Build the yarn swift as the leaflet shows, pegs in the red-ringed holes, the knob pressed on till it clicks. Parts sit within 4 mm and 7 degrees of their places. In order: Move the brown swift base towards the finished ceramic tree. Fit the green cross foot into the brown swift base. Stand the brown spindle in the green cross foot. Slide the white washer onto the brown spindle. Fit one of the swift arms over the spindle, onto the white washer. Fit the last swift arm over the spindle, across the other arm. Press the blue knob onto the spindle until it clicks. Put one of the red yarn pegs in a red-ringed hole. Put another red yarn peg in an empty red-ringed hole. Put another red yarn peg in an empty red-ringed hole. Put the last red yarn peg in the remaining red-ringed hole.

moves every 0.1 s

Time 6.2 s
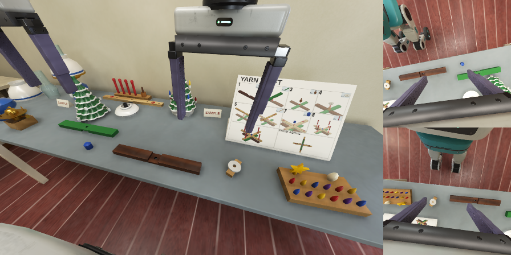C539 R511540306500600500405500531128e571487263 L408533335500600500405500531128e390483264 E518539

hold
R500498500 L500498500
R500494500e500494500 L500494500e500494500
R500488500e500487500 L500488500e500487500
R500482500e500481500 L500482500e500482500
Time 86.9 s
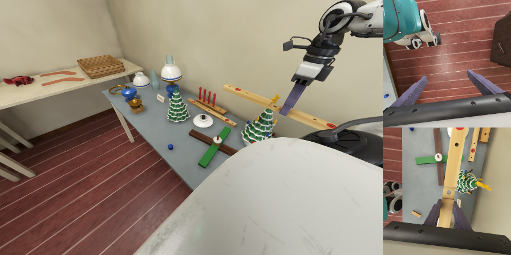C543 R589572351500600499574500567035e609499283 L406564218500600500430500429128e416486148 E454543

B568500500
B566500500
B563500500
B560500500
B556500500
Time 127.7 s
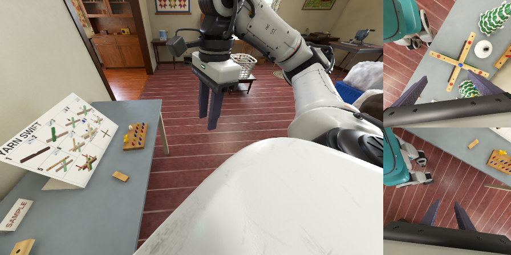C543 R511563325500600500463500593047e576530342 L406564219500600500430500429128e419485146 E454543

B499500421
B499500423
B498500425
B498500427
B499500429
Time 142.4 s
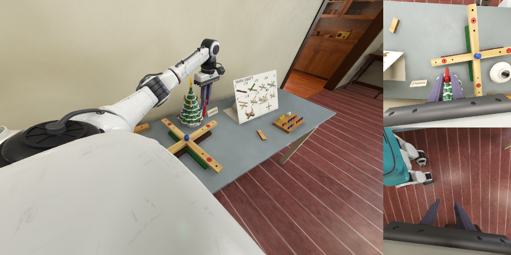C543 R591563208500600500597500525047e599530142 L520598402500600500424499435020e469552351 E552543

L512516494
L504511496
hold
L500500500
hold
hold
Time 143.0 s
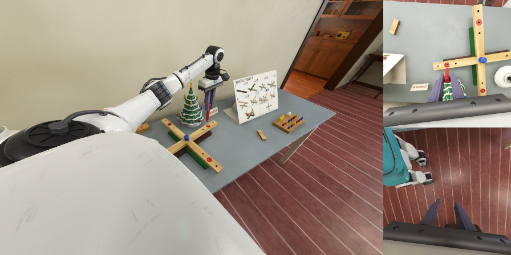C543 R591563208500600500597500525047e599530142 L523603400500600500424500435020e470555351 E552543

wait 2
L502505498
L503510496
L504512496
L504510496
L503508497
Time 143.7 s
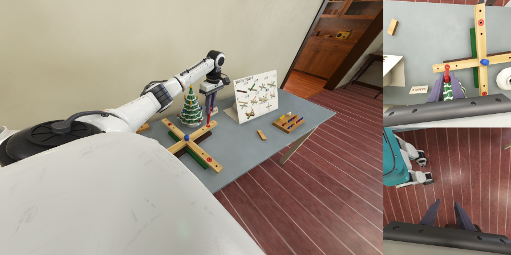C543 R591563208500600500597500525047e599530142 L525607399500600500424500435020e470557350 E552543

L502506498
L501504499
hold
L500502500
L500502500
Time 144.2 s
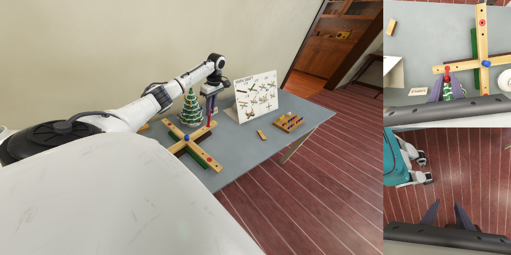C543 R591563208500600500597500525047e599530142 L526610398500600500424500435020e470558350 E552543

L500503500
hold
hold
L500501500
hold
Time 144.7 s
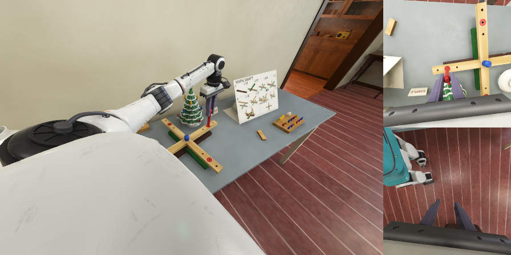C543 R591563208500600500597500525047e599530142 L526610398500600500424500435020e470559350 E552543

hold
hold
hold
L500501500
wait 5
L500502500
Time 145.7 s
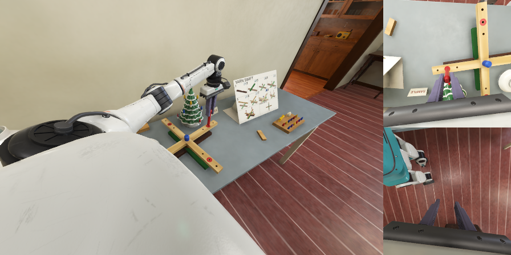C543 R591563208500600500597500525047e599530142 L526611398500600500424500435020e470559350 E552543

L500503500
L500504500
L500503500
L500503500
L500503500
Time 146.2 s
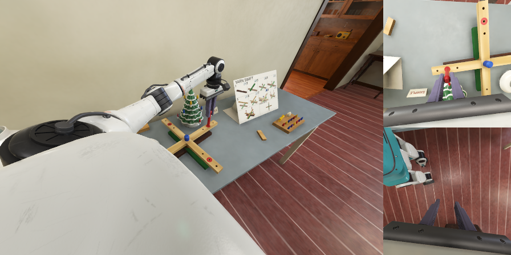C543 R591563208500600500597500525047e599530142 L526613398500600500424500435020e470560349 E552543

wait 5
L500500500500500500516
hold
hold
hold
hold
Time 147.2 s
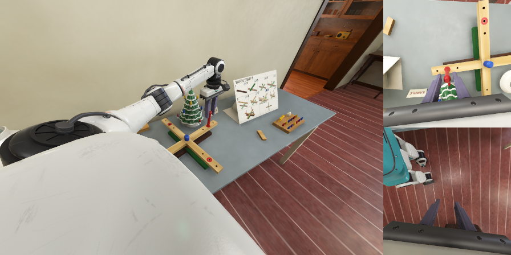C543 R591563208500600500597500525047e599530142 L526613398500600500424500435036e470560349 E552543

hold
hold
hold
L500487500
L499472500
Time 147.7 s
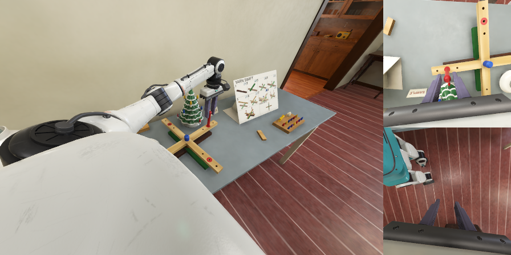C543 R591563208500600500597500525047e599530142 L526611398500600500424500435036e470559349 E552543

L497458500
L492455499500500500508
L475471499500501500500e474485506
L456492498500502500500e450490506
L445505497499502500500e441496501
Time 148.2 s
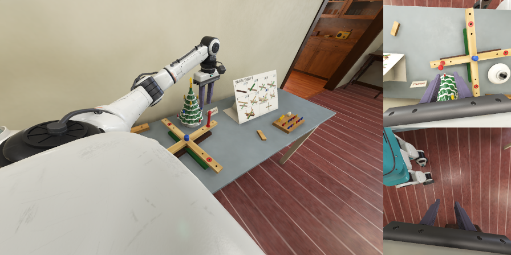C543 R591563208500600500597500525047e599530142 L515595398500600501423501436044e459552352 E552543

L445508496499502500500e444498496
L447508496499502500500
L447508496499502500500
L446508496499502501500
L446507497500503501500
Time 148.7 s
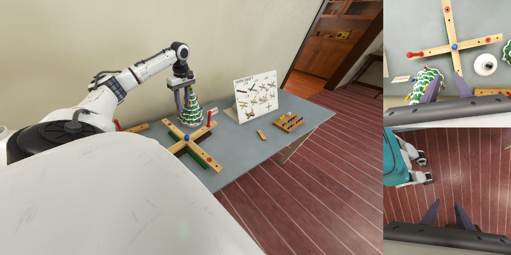C543 R591563208500600500597500525047e599530142 L485599395500600500421500439044e430549347 E552543

L446507497
L446507496499502500500
L446507496499502500500
L447507497500502500500
L447507497500502500500e477468477
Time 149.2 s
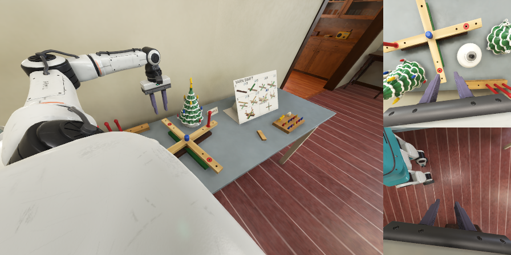C543 R591563208500600500597500525047e599530142 L456603394500600500418500443044e409530335 E552543

L446507496499502500500
L446508497499502500500
L446508497500502500500
L447507497500502500500
L447507496500502501500
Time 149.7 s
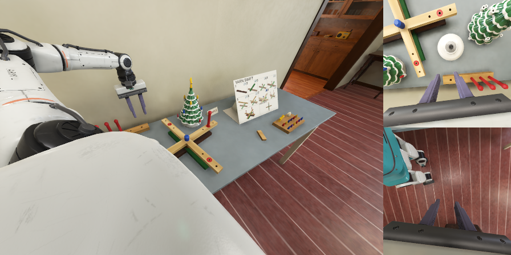C543 R591563208500600500597500525047e599530142 L430607392501600500416500446044e401519325 E552543

L446507497500503501500
L447507497
L451507497500502500500
L455506497
L465504498500502501500
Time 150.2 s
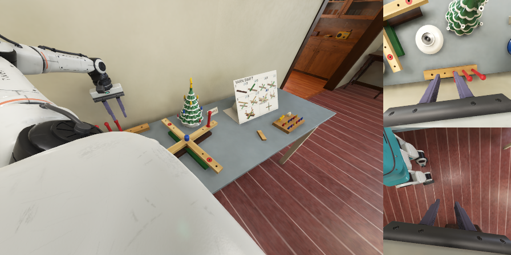C543 R591563208500600500597500525047e599530142 L399611390501600500414501449044e397518320 E552543

L476503499
L488502500
hold
L500500500
hold
hold
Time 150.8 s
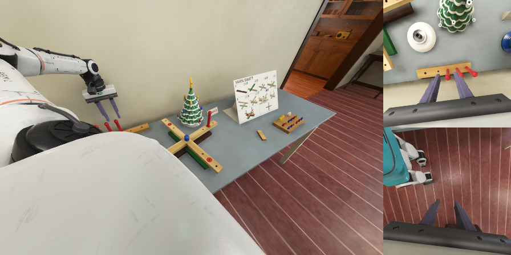C543 R591563208500600500597500525047e599530142 L393612390500600500413500450044e397519320 E552543

L495506507
L492513514
L494523512
L497529505
L499526501
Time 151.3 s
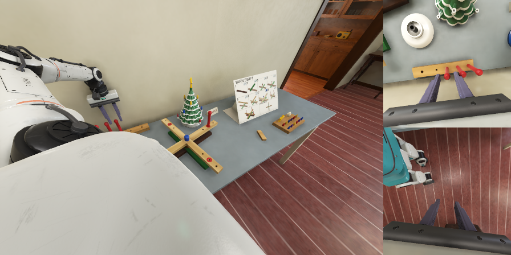C543 R591563208500600500597500525047e599530142 L390622394500600499413500450044e400525326 E552543

L500518500
L500509500
L500503499
hold
L500500500500500500460
L500500500500500500460
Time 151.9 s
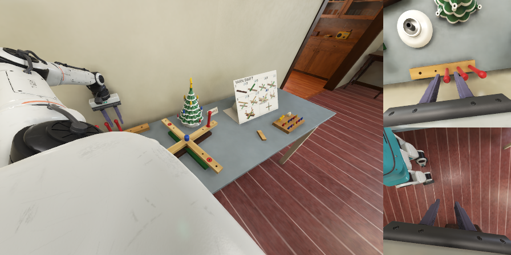C543 R591563208500600500597500525047e599530142 L390626394500600500413500450044e401527327 E552543

L500500500500500500460
hold
L500500500500500500460
hold
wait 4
L501500500
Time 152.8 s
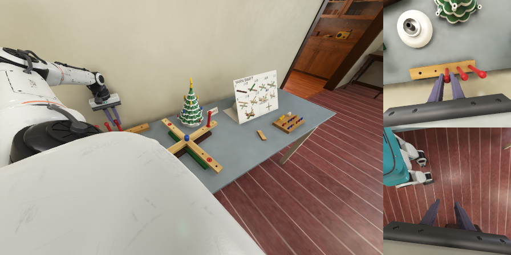C543 R591563208500600500597500525047e599530142 L390626394500600500413500450020e401527327 E552543

hold
hold
L501488501
L503475500
L516469494500504499500
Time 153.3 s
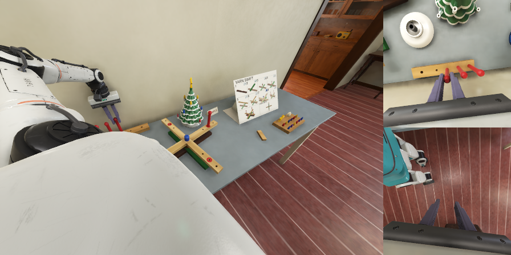C543 R591563208500600500597500525047e599530142 L391623394500600500413499450020e400525325 E552543

L531471488500508499500
L541479484500510500500
L547487482500510500500
L549491482499509499500
L550493482499509499500
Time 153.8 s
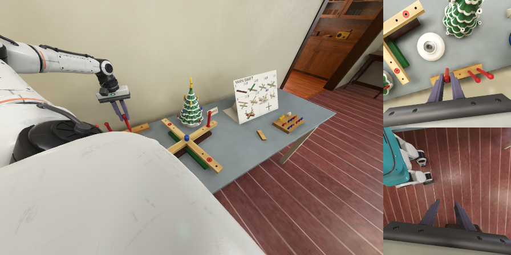C543 R591563208500600500597500525047e599530142 L413610386499600500406500466020e397515318 E552543

L550493482499510499500
L549493482500510500500
L549493481500510500500
L550493481499510499500
L550493482499509499500
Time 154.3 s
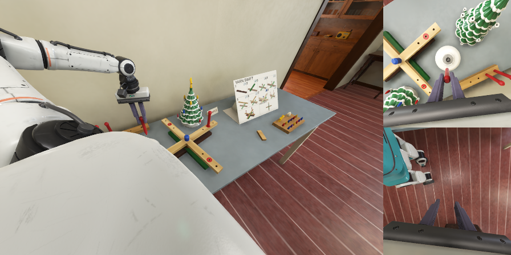C543 R591563208500600500597500525047e599530142 L440606376499600500401499484020e398514319 E552543

L549493482500509499500
L549493482500510499500e507515515
L550493482499510499500
L550493482499509500500
L549493482500509500500
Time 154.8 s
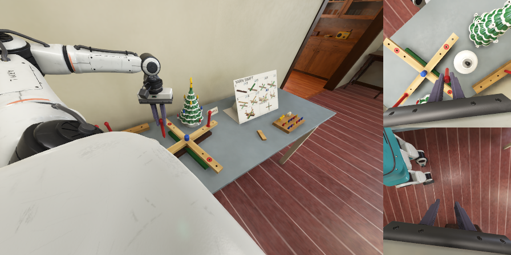C543 R591563208500600500597500525047e599530142 L467602366499600500400499502020e403522329 E552543

L550493482500510499500
L550493482500510499500
L549493482500510500500
L549493482500510500500
L550493482500509500500e550542523
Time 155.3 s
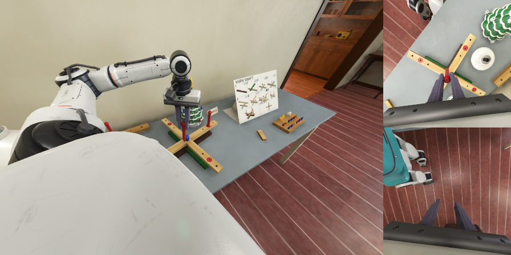C543 R591563208500600500597500525047e599530142 L491598357500600500402500518020e421545344 E552543

L550493482499509500500e553529519
L550494481499510500500e553513516
L548497480500510499500e548502512
L540505479501509499500e536496508
L529514480500508499500e524496504
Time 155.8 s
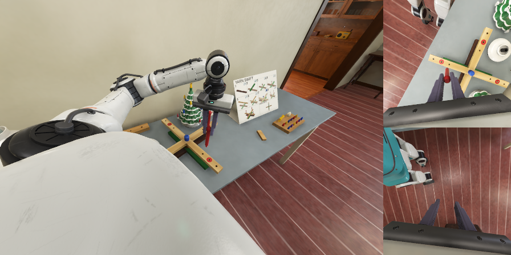C543 R591563208500600500597500525047e599530142 L519597345499600500407499537020e448552352 E552543

L514517485e510500501
L503516490499502499500e498501500
L498510495e497502499
Le498502499
hold
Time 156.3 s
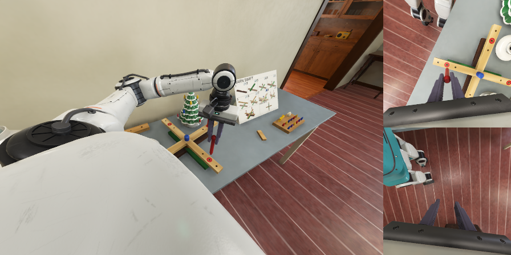C543 R591563208500600500597500525047e599530142 L522603341500600500409500541020e450552352 E552543

hold
hold
L500500500
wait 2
L499505498
L498509495
L497511494
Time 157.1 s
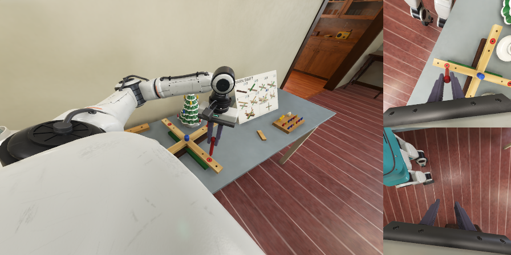C543 R591564208500600500597500525047e599530142 L522605340500600500409500541020e449553351 E552543

L497511495
L498509496
L499505497
L499503499
L500503500
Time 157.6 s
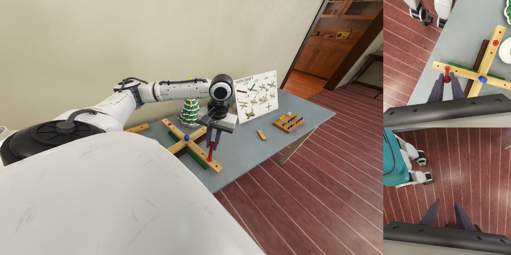C543 R591564208500600500597500525047e599530142 L521609338500600500409500541020e448554351 E552543

L500503500
L500502500
L500502500
L500502500
hold
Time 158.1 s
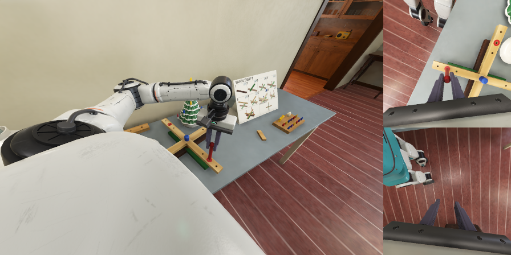C543 R591564208500600500597500525047e599530142 L521610338500600499409500541020e448555351 E552543

hold
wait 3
L500502500
L500504500
L500504500
L500504500
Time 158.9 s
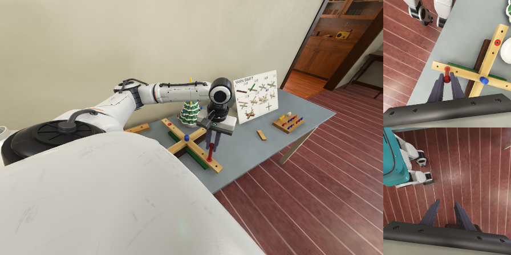C543 R591564208500600500597500525047e599530142 L521612338500600500409500541020e448555351 E552543

L500504500
L500504500
L500503500
hold
hold
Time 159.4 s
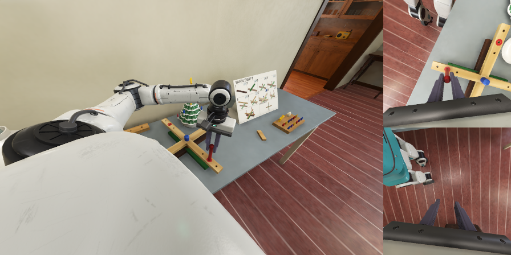C543 R591564208500600500597500525047e599530142 L521613338500600499409500541020e448556351 E552543

hold
hold
L500500500500500500516
hold
hold
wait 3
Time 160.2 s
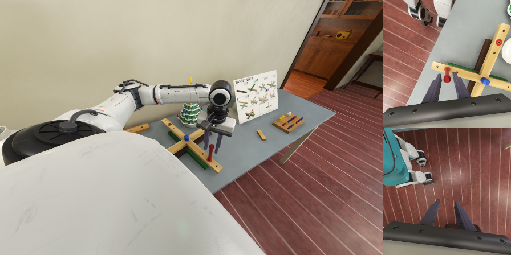C543 R591564208500600500597500525047e599530142 L521613338500600499409500541036e448556351 E552543

hold
hold
hold
hold
hold
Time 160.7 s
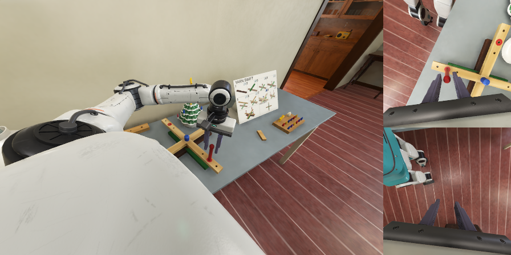C543 R591564208500600500597500525047e599530142 L521613338500600499409500541036e448556351 E552543

hold
hold
hold
hold
hold
hold
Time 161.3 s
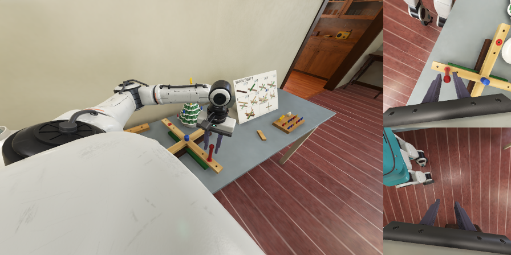C543 R591564208500600500597500525047e599530142 L521613338500600499409500541036e448556351 E552543

L500486500
L499470500
L498458500500499500500
L494455502500498500508e501479504
L476471508500495500500e477480500
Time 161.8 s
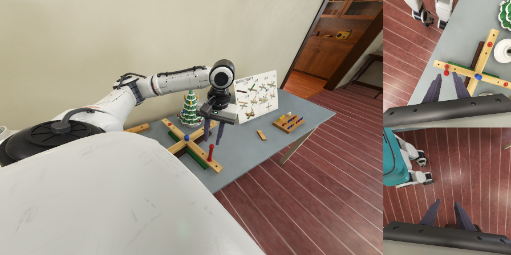C543 R591563208500600500597500525047e599530142 L520597338500600500408501540036e449550352 E552543

L458491514500492501500e454484493
L449503517500490501500
L448507517500490500500
L448508516500490500500
L448507516500490500500
